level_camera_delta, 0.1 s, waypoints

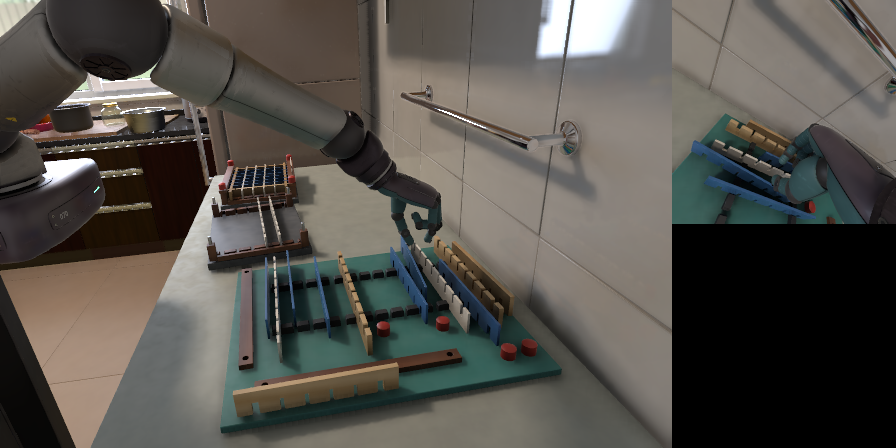R 128 332 684, 8 100 1, 100 -8 2, 8, tips 15 31 125, 15 63 125, 7 44 74, -10 41 66, -21 39 60. Base. Camera 437, -3 40 92, 100 6 0

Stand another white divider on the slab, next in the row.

R528530476500501500501t500500500i500500500m500500500r500500500l500500500 B500500500
